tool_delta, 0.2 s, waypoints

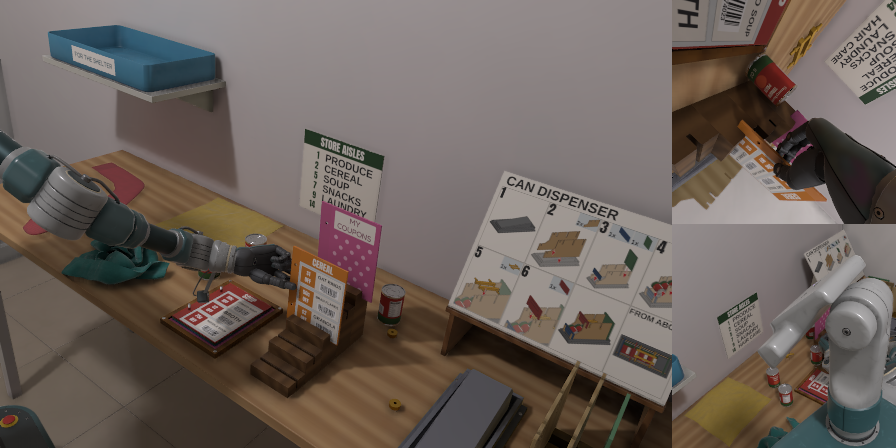R -22 709 1033, 81 1 -59, 58 21 79, 1, tips 15 38 124, 24 55 126, 7 52 125, -10 40 66, -22 39 60. Base. Camera 861, 5 47 88, 100 -10 0

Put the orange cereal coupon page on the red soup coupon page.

R491498492500500500499t502523490i498491496m499490495r500500498l501501497 B500500500
